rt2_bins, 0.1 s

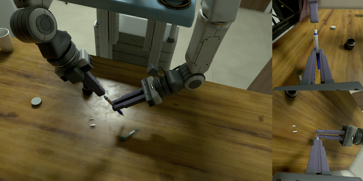R 710 42 916, -17 45 -88, -35 80 48, 0. L 691 86 840, 36 -81 -45, -91 -41 0, 9. Camera 1060 186 1386, -63 -8 -77, -22 97 9

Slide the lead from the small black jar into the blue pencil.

0 128 128 127 128 128 128 255 128 128 128 128 128 128 255
